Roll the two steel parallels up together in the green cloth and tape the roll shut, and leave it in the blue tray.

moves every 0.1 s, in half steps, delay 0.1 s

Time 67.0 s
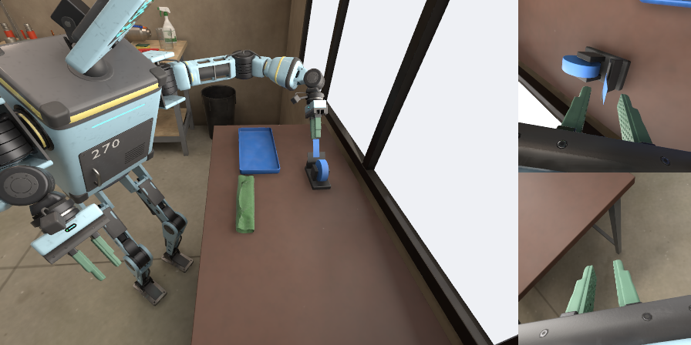C541 R428621310553579468448500415024e334578287 L559629447506579439492562578036e488583516

hold
hold
L500498500500500500464
hold
hold
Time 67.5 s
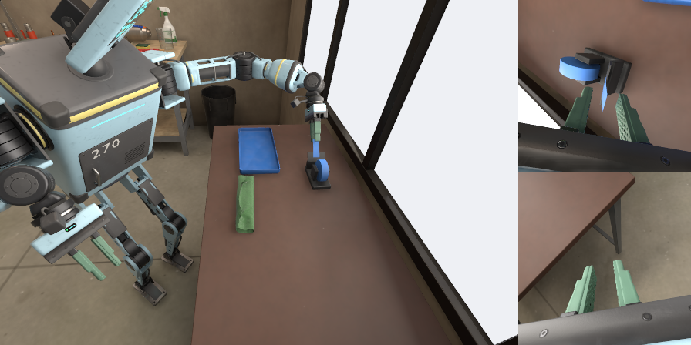C541 R428621310553579468448500415024e334578287 L559630446506579439492562578018e488583516

hold
hold
hold
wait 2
L500490498e498488500
L500482498
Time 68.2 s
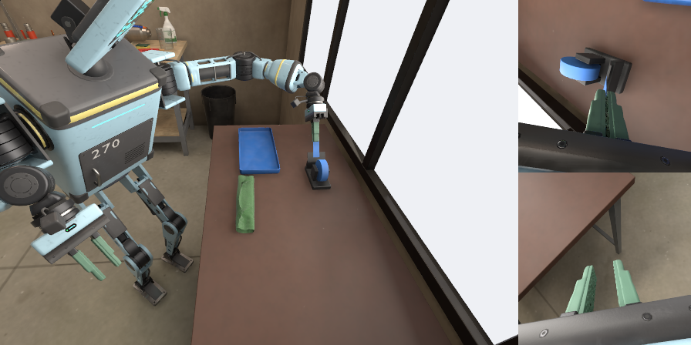C541 R429621310553579468448500415024e334578287 L559630446506579439492561578001e488582516

R500500500 L500472500
L499466506
L499464510
L499468510
L499468512
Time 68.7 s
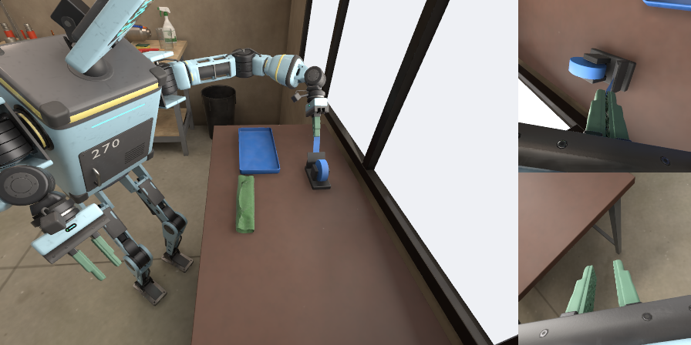C541 R428621310553579468448500415024e334578287 L559623446506579439492562578001e488580516

L495470511500496500500
L479478493500482498500
L458486473500468496500
L442498455497460494500
Re500500502 L435510444495458495500e473494540
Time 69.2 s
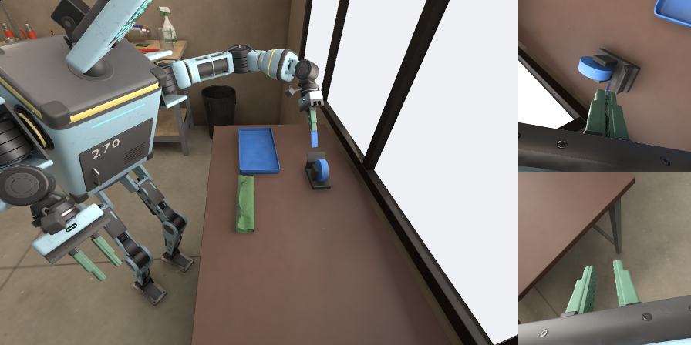C541 R429621310553579468448500415024e334578287 L551618442520578441479563575001e482578525

L434518440496460497500
L438518441496462497500
L439520445496462497500
L439516445495462495500
L439516445495462495500
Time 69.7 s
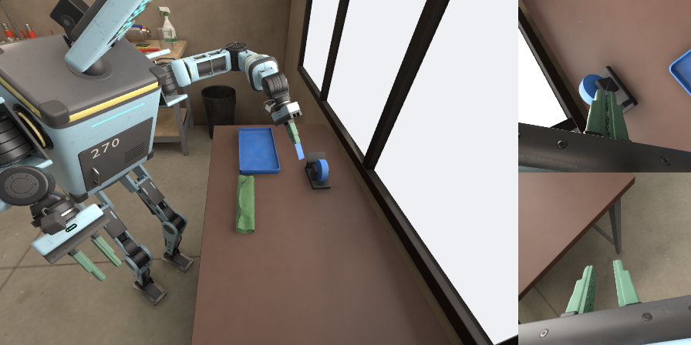C541 R429621310553579468448500415024e334578287 L534623427543574449458567561001e481577526

L437518443496460497500
L432520440496456497500
L430518436493454495500
L427518434493454493500e551494377
L421520433493454493500e546492351
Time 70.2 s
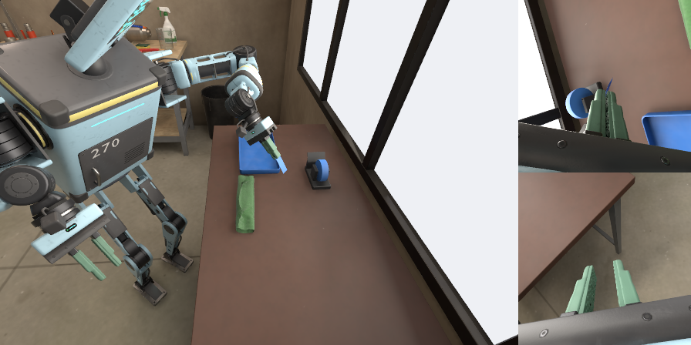C541 R429621310553579468448500415024e335578287 L515628411563570466441571538001e492576504

L421520435495454495500
L421520435495454495500
L420528437496454497500e501522327
L429530444495454495500e484508339
L445534461495454495500e471496363
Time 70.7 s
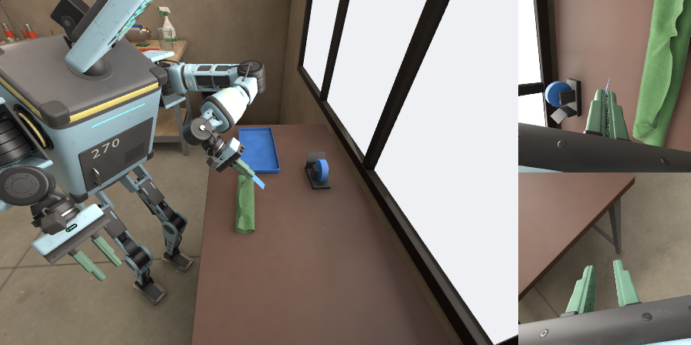C541 R429621310553579468448500415024e335578287 L495635394575566493435575509001e495579460

L465526476495466495500e472494405
L485512490498484498500
hold
hold
hold
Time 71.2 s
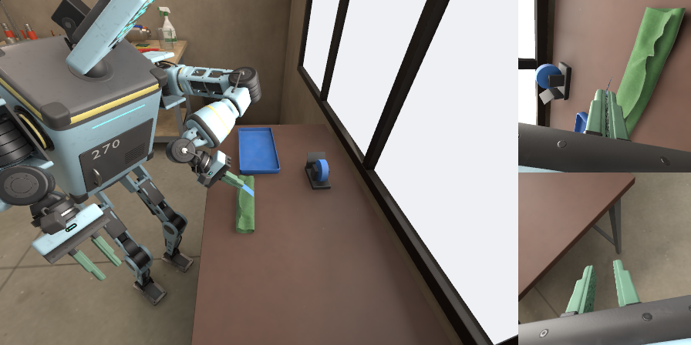C541 R429621310553579468448500415024e334579287 L490638391577564504436577497001e492578448

L500504500
L500520500e497496494
L498534500e492490483
L490538499e489488475
L484536498e486492471
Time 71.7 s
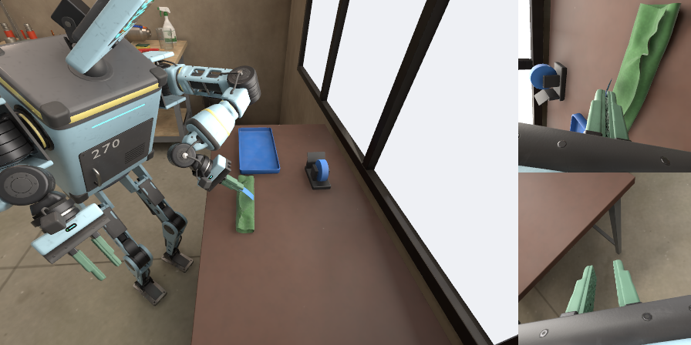C541 R429621310553579468448500415024e334579287 L489644391576564504436577497001e490577445

L482528498e489498475
L484526500
L486526500
L490524499
L492528499
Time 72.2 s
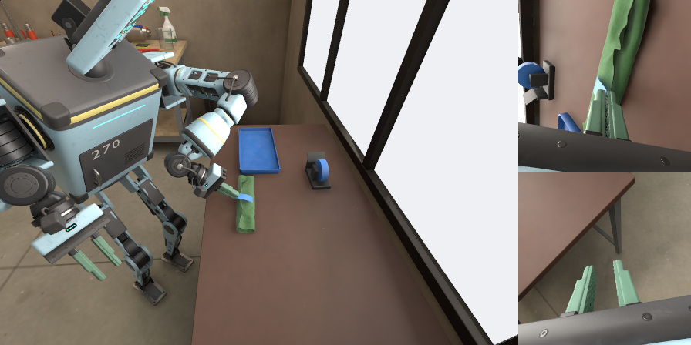C541 R429621310553579468448500415024e334579287 L485651391576564504436577497001e489580440

L494526501
L498514500
L502504500500500500512
L504498500
L502496500
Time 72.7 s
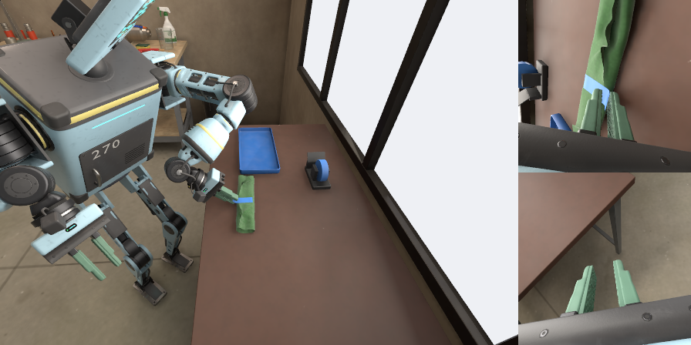C541 R429621310553579468448500415024e334579287 L485655391576564504436577497013e488582439

L492496501
L480496500
L469498498e487490477
L465500496e477476465
L463500497e475470463
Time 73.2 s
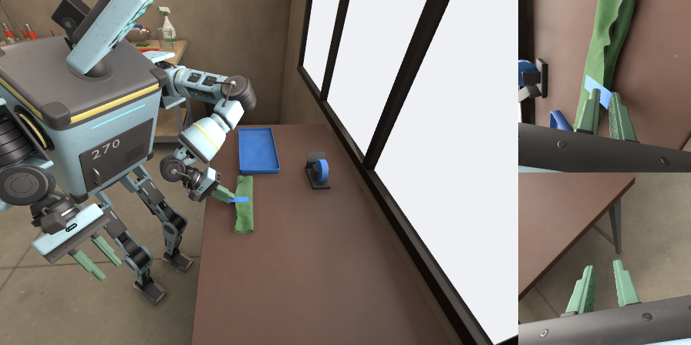C541 R429621310553579468448500415024e334578287 L480654391576564504436577497013e486580435

L464498498e473474463
L478498499500500500500e483484478
hold
hold
hold
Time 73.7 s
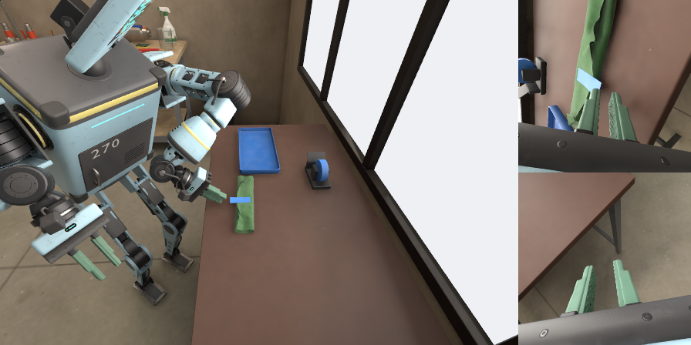C541 R429621310553579468448500415024e334578287 L475654391576564504436577497013e482576430

L502480502498500516493
L508462501498500534500
L527466505498500547500
L543482507499500555500
L551492508497500557500
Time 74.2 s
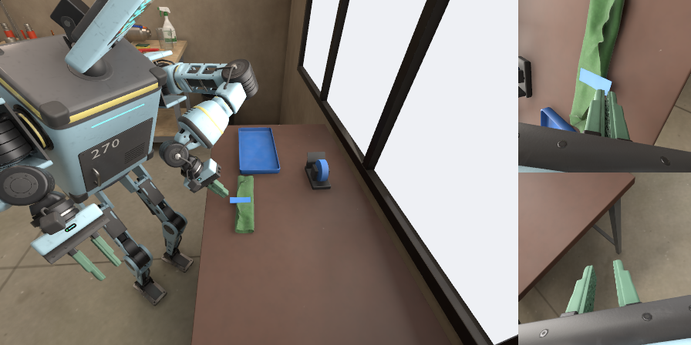C541 R428621310553579468448500415024e334578287 L480648391553585503415553496003e491571448

L551500506497500555500
L553506505497500555500
L549512506497500555500e516530563
L533524504497500545500e508528535
L514536502498500531500
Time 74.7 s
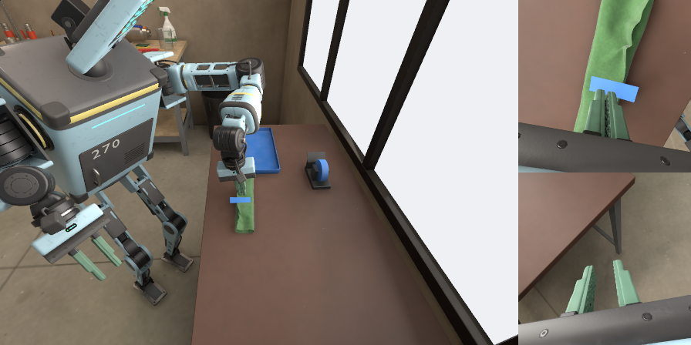C541 R429621310553579468448500415024e334579287 L492650393507600501400507495003e496578467

L504534500498502516500
L500532502
L500520500500500500500
L500514500
hold
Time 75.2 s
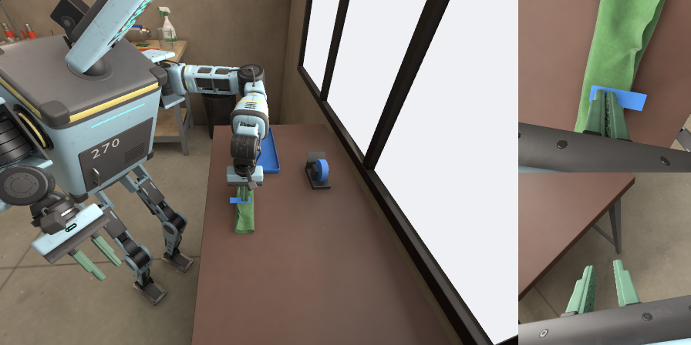C541 R428621310553579468448500415024e334578287 L493656393500600500400500495003e497582467

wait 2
L500508502
L502506502
L506504501
L510504501
L510504501
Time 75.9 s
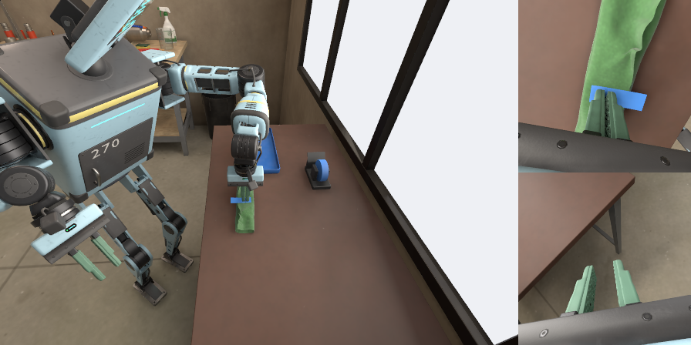C541 R428621310553579468448500415024e334578287 L494656393500600500400500496003e497582468

L510504501
L506496501
L500484502
L484472500
L470468500
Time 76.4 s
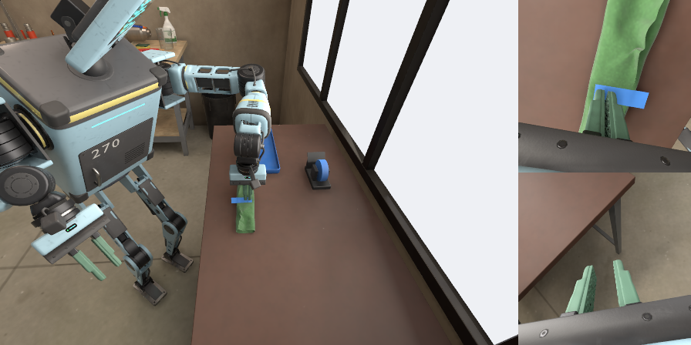C541 R429621310553579468448500415024e334578287 L494653393500600500400500496003e497581468

L476478499
hold
L498500500
hold
L498502500
